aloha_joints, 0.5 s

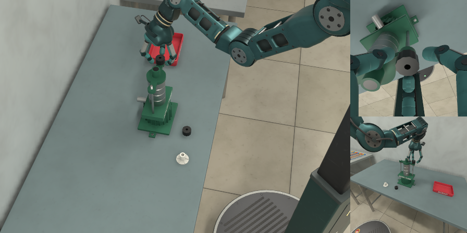R joints -13 34 73 34 -86 123, 567 173 256, 0 0 -100, -27 -96 0, 44, tips 0 -30 152, 26 15 153, -26 15 152. Torso joints 834. Base. Camera -356 781 1363, 49 -36 -79, -59 -81 0
[-0.224, 0.592, 1.272, 0.597, -1.500, 2.141, 0.30, 0.000, -0.030, 0.152, 0.026, 0.015, 0.153, -0.026, 0.015, 0.152, 0.834, 0.000, 0.000, 0.000]

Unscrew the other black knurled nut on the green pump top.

[-0.275, 0.508, 1.423, 0.335, -1.314, 2.646, 0.09, 0.000, -0.022, 0.151, 0.018, 0.010, 0.151, -0.019, 0.011, 0.151, 0.834, 0.000, 0.000, 0.000]
